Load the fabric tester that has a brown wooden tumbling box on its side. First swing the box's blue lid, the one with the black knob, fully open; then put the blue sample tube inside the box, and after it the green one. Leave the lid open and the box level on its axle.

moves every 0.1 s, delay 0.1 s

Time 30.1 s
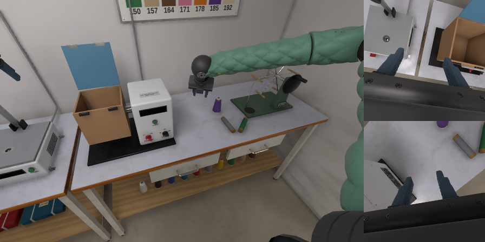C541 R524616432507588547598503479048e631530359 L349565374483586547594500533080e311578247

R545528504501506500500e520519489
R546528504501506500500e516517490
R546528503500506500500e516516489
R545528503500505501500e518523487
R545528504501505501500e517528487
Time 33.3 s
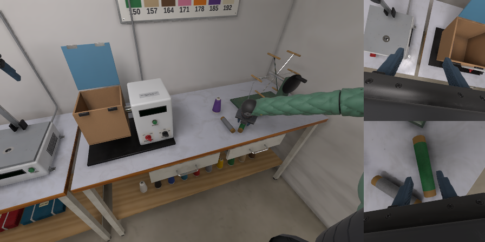C541 R596675445519588544586507450048e658561337 L349565374483586547594500533080e311579247

R504517509
R504514506
R502510504
hold
hold
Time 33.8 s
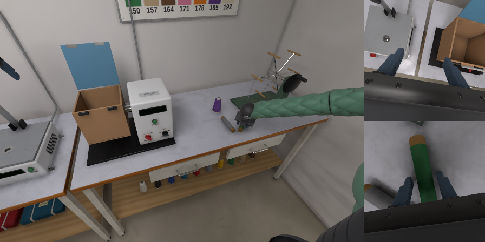C541 R598683449519587545586507450048e654563342 L349564374483586547594500533080e311578248

R499498499500500500474
hold
hold
hold
hold
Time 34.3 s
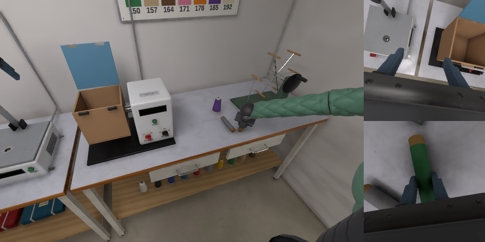C541 R598683449519588545586507450028e653563342 L349564374483586547594500533080e311578248

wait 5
R500498498
hold
hold
hold
R500492497
R498483495
R495470491
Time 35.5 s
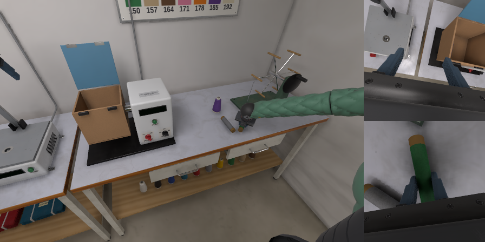C541 R598681449519588545586507450028e654563342 L349564374483586547594500533080e311578247

R491461489e505488495
R481456489500498500500e502488498
R470456489500496499500e498489503
R462463491500495499500e491492511
R455466494499494499500e485491517
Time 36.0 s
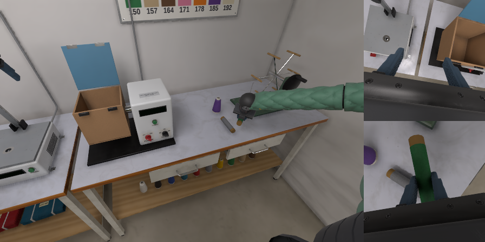C541 R588661444517587546588507454028e658558337 L348565374483586547594500533080e311578248

R454470495499494499500e481490521
R454470494500494500500
R453469493500494500500
R453468493499494499500
R454469494499494499500e474488525
